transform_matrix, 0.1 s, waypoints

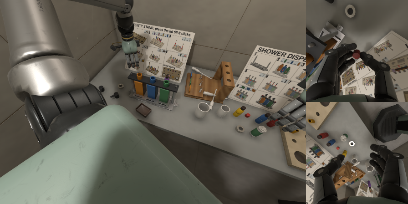R 550 -121 249, -1 0 -100, -98 21 1, 66, tips 0 -43 145, 23 41 147, 0 41 147, -23 41 147. L 440 565 141, -1 -4 -100, 49 87 -4, 15, tips 0 16 144, 23 -10 145, 0 -17 147, -23 -11 145. Base. Head 45 55. Camera 105 54 601, 40 41 -82, 71 -70 0
right matrix: -0.212 -0.977 -0.009 0.550 -0.977 0.212 -0.002 -0.121 0.003 0.008 -1.000 0.249; gripper: 0.066; thumb: 0.000 -0.043 0.145; index: 0.023 0.041 0.147; middle: 0.000 0.041 0.147; ring: -0.023 0.041 0.147
left matrix: -0.869 0.495 -0.008 0.440 0.495 0.868 -0.039 0.565 -0.013 -0.037 -0.999 0.141; gripper: 0.015; thumb: 0.000 0.016 0.144; index: 0.023 -0.010 0.145; middle: 0.000 -0.017 0.147; ring: -0.023 -0.011 0.145
base: 0.000 0.000 0.000
head: 0.792 0.959

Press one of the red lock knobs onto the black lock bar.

right matrix: -0.212 -0.977 -0.004 0.550 -0.977 0.212 -0.007 -0.122 0.008 0.002 -1.000 0.248; gripper: 0.067; thumb: 0.000 -0.044 0.145
left matrix: -0.705 0.709 -0.026 0.424 0.709 0.705 -0.024 0.548 0.001 -0.036 -0.999 0.169; gripper: 0.000; thumb: 0.000 0.007 0.140; index: 0.023 -0.008 0.144; middle: 0.000 -0.007 0.143; ring: -0.023 -0.009 0.144
head: 0.779 0.961
